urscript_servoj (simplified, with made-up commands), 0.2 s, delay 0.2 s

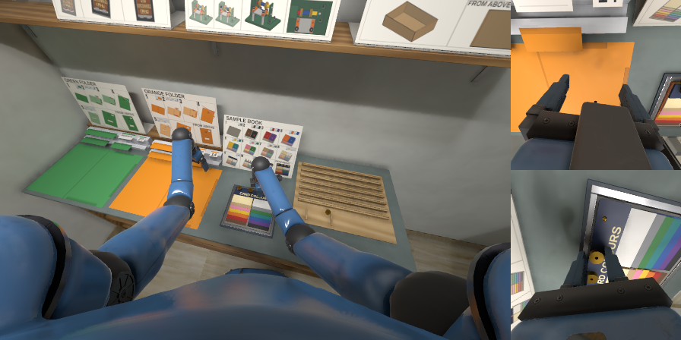R joints -26 24 73 0 -98 -75, 531 6 47, -1 0 -100, -98 -20 1, 33. L joints 13 34 68 2 -98 -34, 635 339 112, 8 -1 -100, -36 -93 -2, 94. Torso joints 756. Base. Camera 103 4 833, 58 3 -81, 6 -100 0
right: servoj([-0.4576, 0.4265, 1.2773, -0.0002, -1.7100, -1.3177])
right: rq_move(165)
left: servoj([0.2299, 0.5962, 1.1952, 0.0272, -1.7187, -0.5973])
left: rq_move(0)
set_torso([0.756])
set_base([0.000, 0.000, 0.0000])

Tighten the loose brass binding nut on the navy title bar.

right: servoj([-0.4592, 0.4254, 1.2795, -0.0027, -1.7113, -1.7717])
right: rq_move(222)
set_base([0.000, 0.000, 0.0002])
